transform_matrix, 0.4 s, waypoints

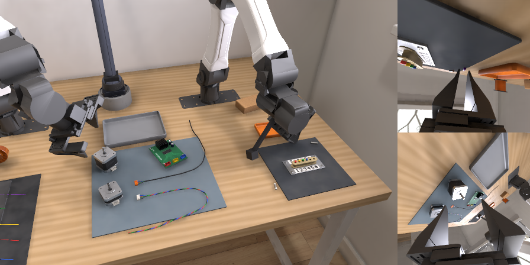R 293 -68 898, -12 58 -81, -81 41 42, 75. L 337 449 819, -13 71 -69, -98 -18 1, 18. Camera 878 38 1362, -74 20 -64, 26 96 0
right matrix: -0.576 -0.809 -0.121 0.293 -0.703 0.414 0.578 -0.068 -0.417 0.418 -0.807 0.898; gripper: 0.075
left matrix: 0.119 -0.984 -0.135 0.337 -0.677 -0.179 0.714 0.449 -0.726 0.006 -0.687 0.819; gripper: 0.018

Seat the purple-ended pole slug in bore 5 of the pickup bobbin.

right matrix: -0.576 -0.808 -0.121 0.293 -0.703 0.414 0.578 -0.068 -0.417 0.418 -0.807 0.898
left matrix: 0.121 -0.983 -0.135 0.337 -0.674 -0.181 0.716 0.449 -0.729 0.004 -0.685 0.816
